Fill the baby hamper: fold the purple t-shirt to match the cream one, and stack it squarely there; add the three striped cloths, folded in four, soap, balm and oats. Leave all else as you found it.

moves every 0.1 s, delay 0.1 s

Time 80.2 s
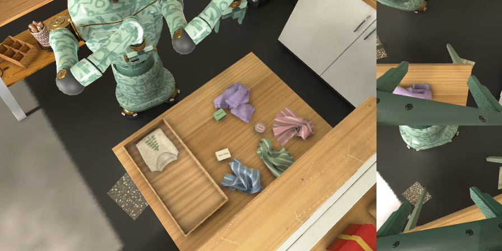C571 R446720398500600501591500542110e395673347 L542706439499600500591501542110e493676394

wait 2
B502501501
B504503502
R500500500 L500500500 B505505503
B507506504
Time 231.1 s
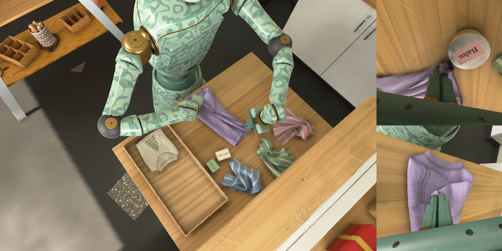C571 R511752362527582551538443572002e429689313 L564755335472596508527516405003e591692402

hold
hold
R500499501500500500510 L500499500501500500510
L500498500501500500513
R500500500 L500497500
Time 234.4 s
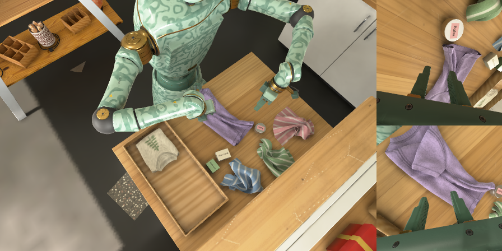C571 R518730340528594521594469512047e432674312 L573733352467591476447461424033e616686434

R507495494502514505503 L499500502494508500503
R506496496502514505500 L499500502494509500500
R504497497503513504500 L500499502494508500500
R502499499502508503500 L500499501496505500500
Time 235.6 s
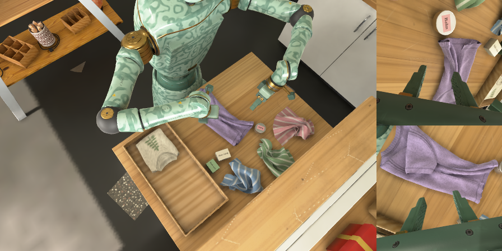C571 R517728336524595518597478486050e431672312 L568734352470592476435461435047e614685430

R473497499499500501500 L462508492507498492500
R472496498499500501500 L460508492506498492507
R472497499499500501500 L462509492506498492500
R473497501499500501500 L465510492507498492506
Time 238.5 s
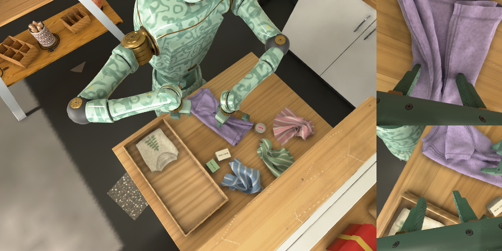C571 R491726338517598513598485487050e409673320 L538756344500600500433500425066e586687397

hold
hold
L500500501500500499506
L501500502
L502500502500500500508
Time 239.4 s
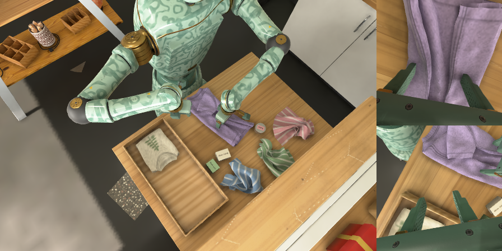C571 R491726338517598513598485487050e409673320 L539756345500600500433500425084e586687398

L502501503
hold
hold
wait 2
L500501502500501500500
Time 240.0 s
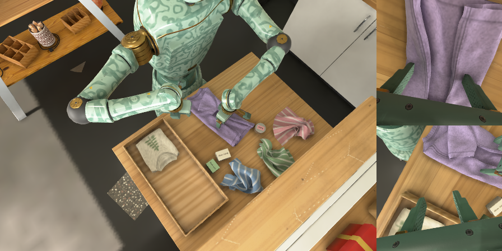C571 R491726338517598513598485487050e409673320 L540756345500600500433500425090e587687398

L498501504500502500500
L496501507501503500500
L495501509501503500500
L493501510500503500500
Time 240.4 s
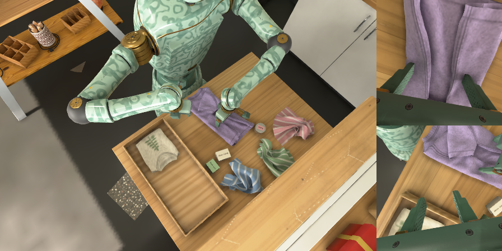C571 R491726338517598513598485487050e409673320 L538756347500600500431500428090e588686399

L493501511500503500500
L493501511501503500500
L492501511501504500500
L492501511501504500500
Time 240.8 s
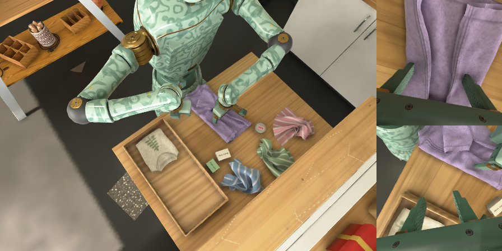C571 R491726338517598513598485487050e409673320 L535756351500600500427500431090e589686399

L493501511500503500500
L494501510500503500500
L495501508501503500500
L497501505501503500500
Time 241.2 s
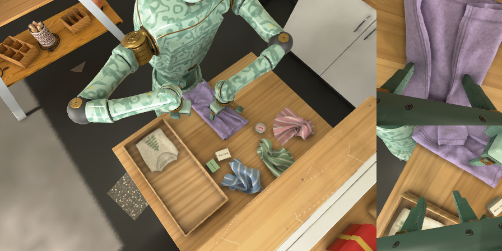C571 R491726338517598513598485487050e409673320 L533756355500600499425500434090e589686400

L498501503
hold
hold
hold
R504499499500502500500 L499491501501500500495
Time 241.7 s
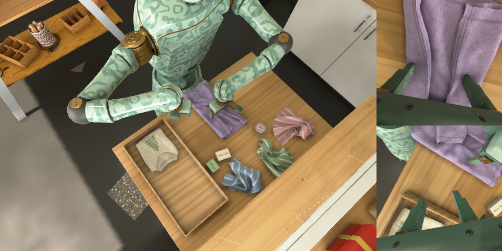C571 R491726338517598513598485487050e409673320 L533756355500600500423500436090e589686400

R508499497501505501500 L499482501501500500490
R512500495501506501500 L500477500
R514500495501506502500 L500477500500500500495
R515500494502507503500 L502480500500505502500
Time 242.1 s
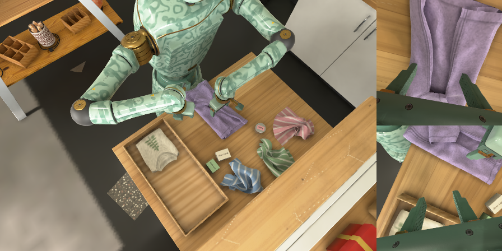C571 R494726337516598513597486480050e413673318 L533749356500600501423500436074e589682400

R515500494504509505497 L504485500500511505495
R516501494505510506500 L509488500500514507500
R517502493505510506500 L514490499500515507495
R519503492505510506500 L519490499500514506500
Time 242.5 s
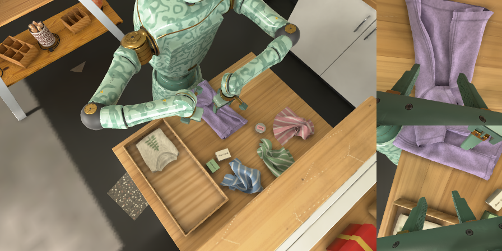C571 R502726334510598518594497465047e425672314 L536742355492600501413493451065e595678404

R520504492505510506500 L521491498500514506495
R520505491505510506500 L524491498500514506500
R520505491505510506496 L525492497500514506495
R521505491505510506500 L526493496500514506500
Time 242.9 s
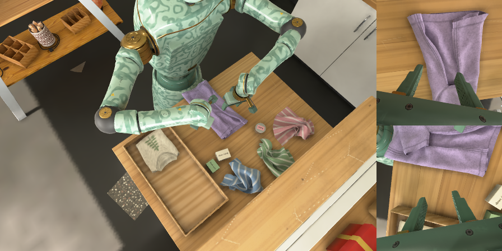C571 R511729330504597525587509452047e436672311 L546739354483599503406485471055e601677410

R521506491505510506495 L526494496500514506495
R520506492505510506500 L525494495500514506500
R520506492505510506500 L523495494499515506495
R519506492505510506500 L520497494499515506500
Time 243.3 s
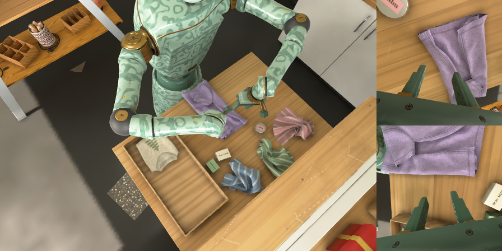C571 R519731327499595531579520442042e445673310 L556736352476597507403477489044e603676412

R518506492504511506497 L516499493500514506500
R518507491504512506500 L513500492500512507500
R517508492504513507500 L511502491498510507497
R518510492504513507500 L511506490498509508500
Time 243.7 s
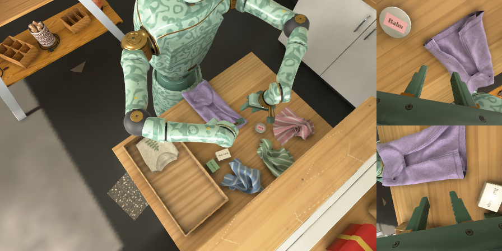C571 R527734323496592539565532432039e456675311 L563736349468594511406467508042e603677412

R519511492504513507500 L511508489498510508500
R518513491504514507500 L510510489498510508500
R517513492504514508496 L510511489498509507496
R516512493504514507500 L508511491498509508500
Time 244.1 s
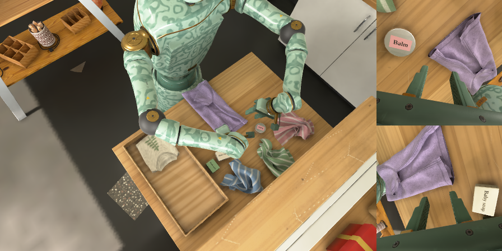C571 R535739319494589546546543423039e467679313 L567740344458590514413456522038e600681409

R514510494504514507500 L508510492498509508500
R511508495504514507500 L506507493498510508500
R509506496504512507500 L504505495498509507500
R505503498502508504500 L502503498498505504500
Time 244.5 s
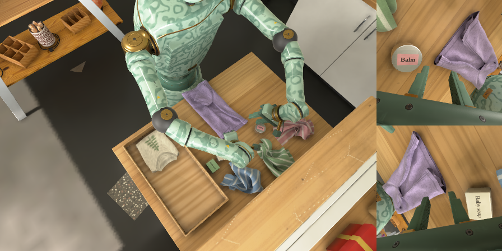C571 R540744317494584553524553419035e477683316 L571744340450584518423446534038e593685403

L501501500499502501500
hold
L499499500
R499500501500500500497 L499500500
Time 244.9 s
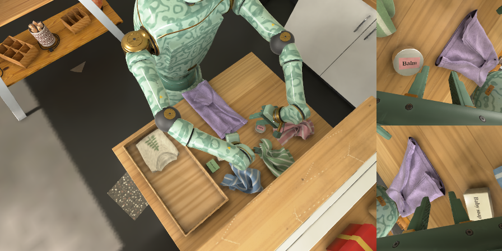C571 R541744316495584554519554418035e480684317 L571745340448583519425445538038e591686401

R497505506 L494504502
R494510511500499500496 L489508503
R493513514 L487511504
R494514513 L487511504
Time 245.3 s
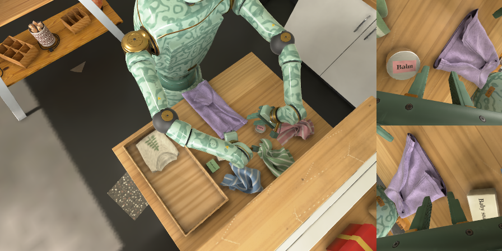C571 R540747319494584554520554418030e477686316 L568747341448584519425445538038e591687401

R496513510 L490511504
R498510506 L494509503
R499508504 L497507502
R499507504 L497505502
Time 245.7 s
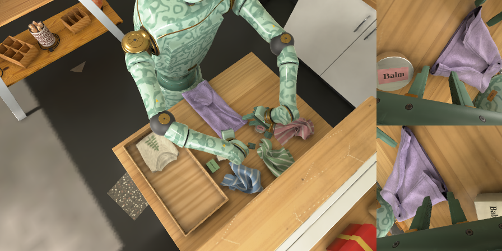C571 R538753323494584554520554418030e474689315 L564752342448584519425445537038e592690403

R499504504 L495503503
R498501505 L494501503
R498499505 L495500503
R499500505 L496500503
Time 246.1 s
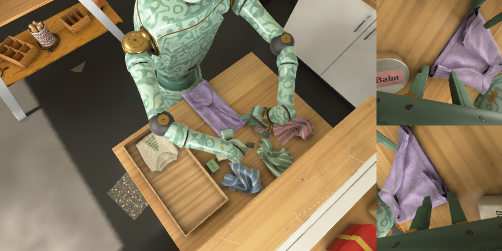C571 R538754325494584554520554418030e474690315 L563753343448584519425445538038e593691403

R499500503 L497500502499500500497
hold
hold
hold
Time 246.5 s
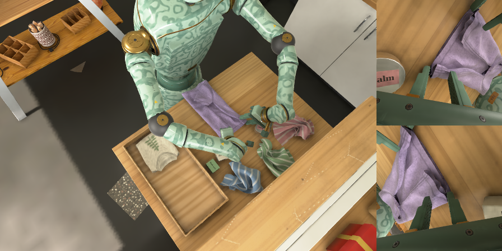C571 R537755325494584554520554418030e473690315 L562753343448584518425446538035e594691404

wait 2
R500500500500501500496 L500500500500500500495
R500500501500501500492 L499501500501500500489
R500501501
R500501501500500500496 L498501500500500500495
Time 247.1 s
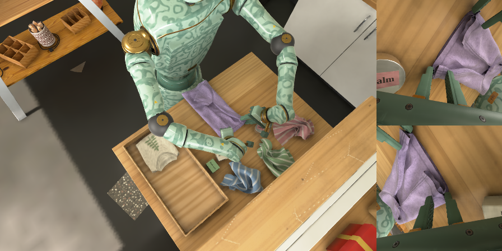C571 R538755325495584554519554418022e473690315 L561754343448584519425445537024e594692404

L498502500
R500500501500500500495 L498502500500500500494
R499501500 L500501500
R500501499500500500494 L501501500500500500494
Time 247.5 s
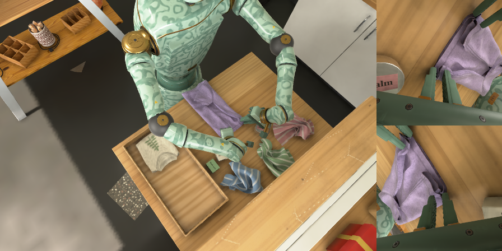C571 R538755325495584555519554418013e473691315 L561755343448584519425445537013e593692404

R500501498500500500494 L502501499500500500494
R500501498500500500495 L503501499500500500495
hold
R500500500
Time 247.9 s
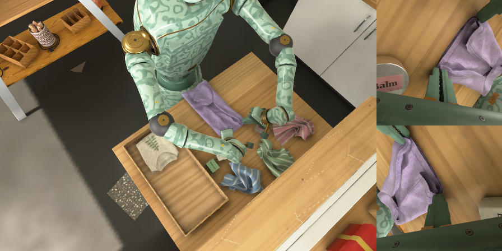C571 R538756324495584555519555418000e473691315 L562755342448583519425445537003e592692403

hold
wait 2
R500496501 L499497501499500499500
R499493502 L499493502
R498490502 L498490502
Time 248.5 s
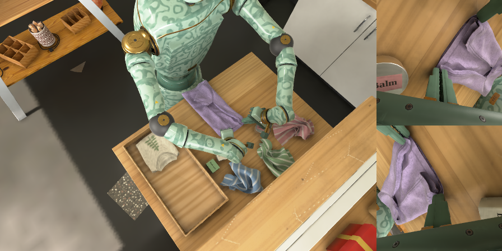C571 R538755325494584555519555418000e474691315 L562755343449584518425446538003e593692403

R498489502 L498489502
R498490502 L498491502
R499492502 L498493502
L499495502
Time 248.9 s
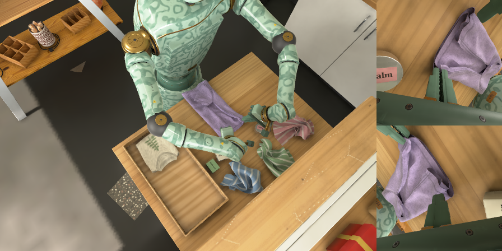C571 R537751325495584554519554418000e472689314 L561751343449584518425446538003e594690404

R499498501
hold
hold
R501500500494499498510
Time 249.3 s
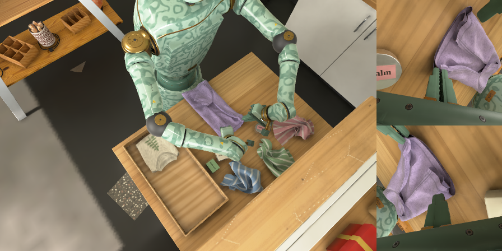C571 R537751325495584555519555418000e472688314 L561750344449584518425446538003e595689405

R502500499489498497516
R503500498486498496500
R503500498486498496509
R503499499486498496500
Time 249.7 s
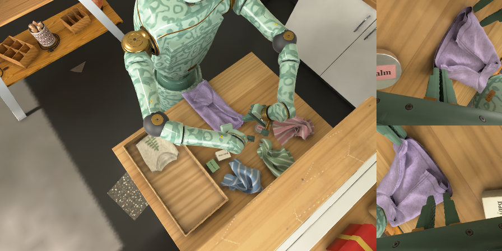C571 R538751325497591540523540411025e469686313 L561750344449584518425446538003e595689405

R503499499487498496508
R502499498487498496500
R501501498487499497500
R500506499492499498500
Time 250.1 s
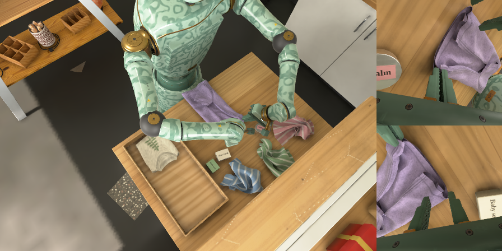C571 R539751324502598519527518406033e467683312 L561750344449584518425446538003e595689405

R500509500
R500507500500500500500
R500503501
hold
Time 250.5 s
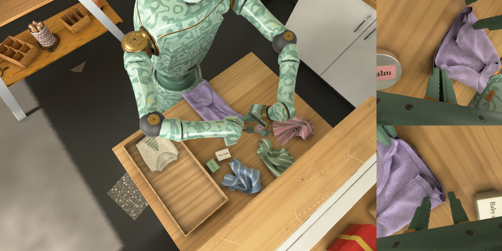C571 R540754324503598517528516405033e467684313 L561750344449584518425446538003e595689405

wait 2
R500500500
R500502500
R500504501
R499505501
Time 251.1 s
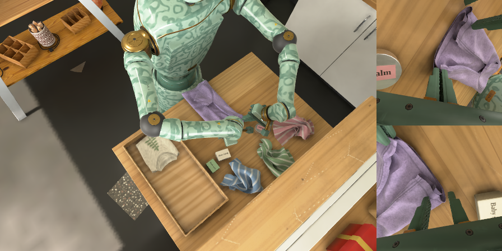C571 R540755324503598517528516405033e467685313 L561750344449584518425446538003e595689405

R499505501
R500505500499500500500
R500505500
R500504501
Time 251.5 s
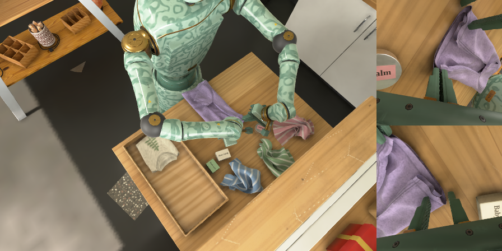C571 R540757324503599517528516405033e467686313 L561750344449584518425446538003e595689405

hold
R499499501
hold
hold
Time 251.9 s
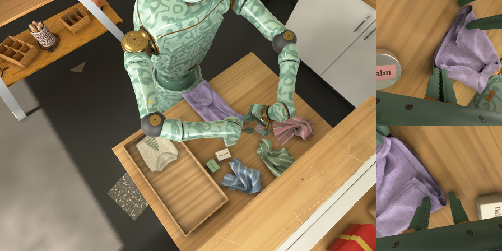C571 R540758324503599516528515405033e467686313 L561750344449584518425446538003e595689405

hold
R500500500
hold
R500500501500501500495
R499500502
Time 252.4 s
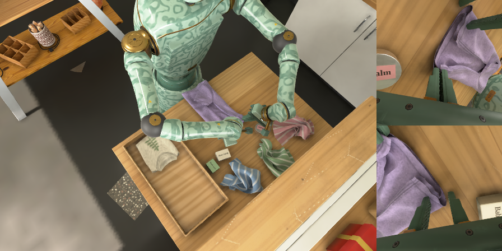C571 R540758324503599517528515405032e467686313 L561750344449584518425446538003e595689405

R499500503501500501495
R499500503
R499500503500500500496
R499500503
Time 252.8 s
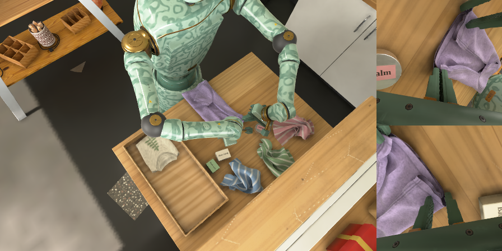C571 R539758325502598517527516405018e468686313 L561750344449584518425446538003e595689405

R499500502500500500494
R499500503
R499500503500500500494
R499500503500500500494
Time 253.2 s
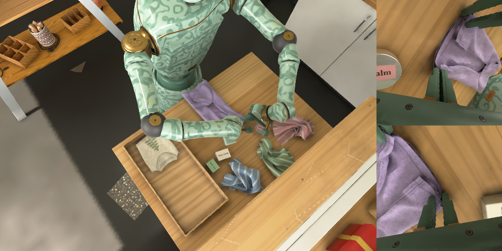C571 R539758326502598517527516405005e467686313 L561750344449584518425446538003e595689405

hold
hold
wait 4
R499497502501500498500 L499499501499500499500
R498493503502500497500 L499498501498500499500
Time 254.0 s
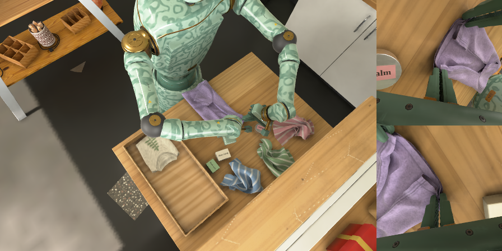C571 R539758326502598517527516405005e466686313 L561750344449584518425446538003e595689405

R497489503502500497495 L499496501498500499500
R496487504502500497500 L499496502498500499500
R496486505502500497500 L498496503497500498500
R495484506502500497500 L497494504497500498500
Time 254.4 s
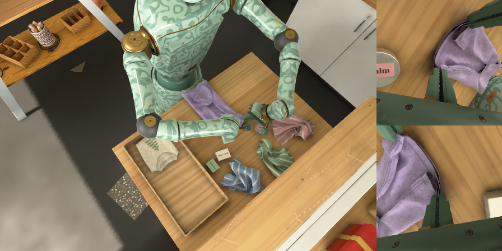C571 R538754327506598520528518406003e463686312 L561749344450585516424448539003e597689406

R492482508502500496500 L494489507495500496500
R489480510502500496500 L491485511492500494500
R488479514503500496500 L487480516490500493500
R487478516502499496500 L485477519490500493500
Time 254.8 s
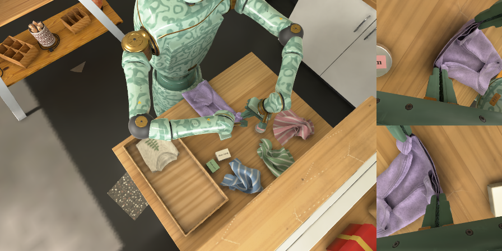C571 R535747330512597523529518406003e456683311 L559745347456590509421457543003e602686412

R486479517500500497500 L484477520490501493500
R486480518499500497500 L484479520490501493500
R487483517498500498500 L485482518490500492500
R489487513498500498500 L488486515491500493500
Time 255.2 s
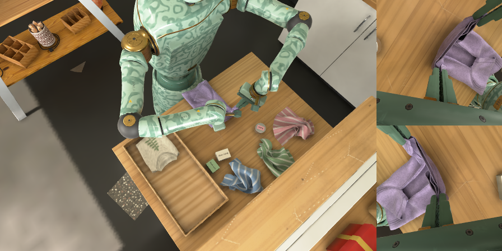C571 R529738337517596523530517406003e449680310 L552736355467594494417474549003e609680420

R494493507 L493492508495500496500
R498497503
hold
hold
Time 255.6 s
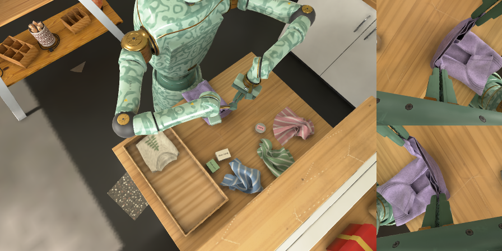C571 R526734341519596521530515406003e446679310 L549732359473595486415483550003e610676423

L500499501
R500500500
R501500499 L501500500 B499500500
R502500499 L502500499500500499500 B498499500
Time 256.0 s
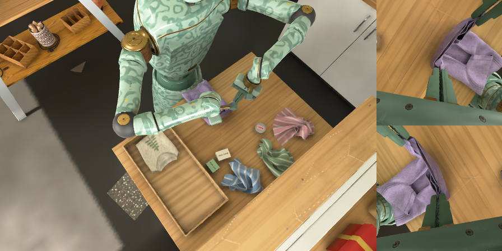C571 R526734341519596521530515406003e446679310 L549732359473595486415483550003e610676423

R503499498 L503499498 B496499500
R504499497 L504499496 B494499500
R505499496 L506499496 B493498500
R507499495 L507499495 B491498500
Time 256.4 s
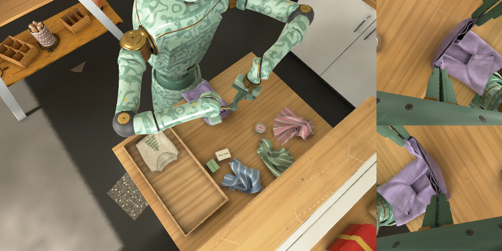C571 R527734341519596521530515406003e446679311 L550732359474596486415484550003e609676424

R508500493 L508500493 B490498500
R509499493 L508500494 B488497500
R509499492 L510499493 B487497500
R510499492 L510499492 B486497500
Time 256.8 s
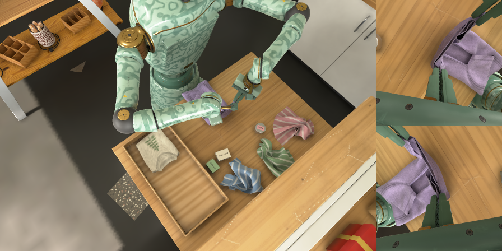C571 R526734340519596521530515406003e445679315 L549732359474596487415484550003e604676427

R512499492 L512499491 B486497500
R512500491 L512500490 B485496500
R512500490 L512499490 B484496500
R512499490 L512499490 B484496500
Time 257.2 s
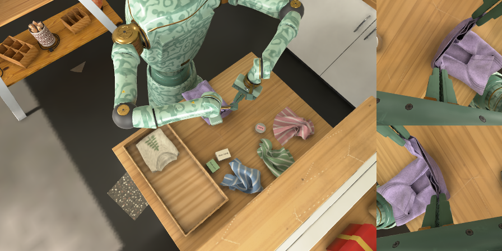C571 R527735341518596522530515406003e444679318 L550732358473595487415483550003e600676429

R513499490 L513499490 B484497500
R513499489 L513500490 B484497500
R512499490 L512500491 B484496500
R511499491 L511499491499500499500 B484496500
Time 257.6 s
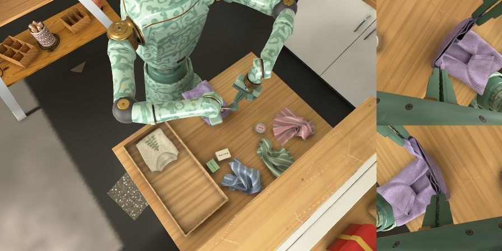C571 R527734341518596521530515406003e444679323 L550732359473595487415483550003e594676433

R511500491 L511499491 B485496500
R511499492 L512499492 B486497500
R511499492 L511500492 B487497500
R509499492 L509500493 B488497500
